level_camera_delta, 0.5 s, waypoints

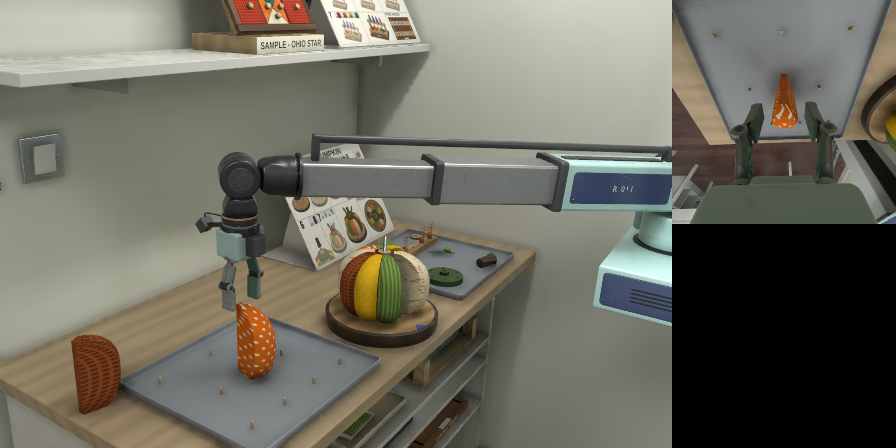R -159 506 1085, 0 100 0, 57 0 82, 54. Base. Camera 661, 1 32 95, 100 -2 0

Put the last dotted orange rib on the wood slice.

R500507500500501500460 B500500500
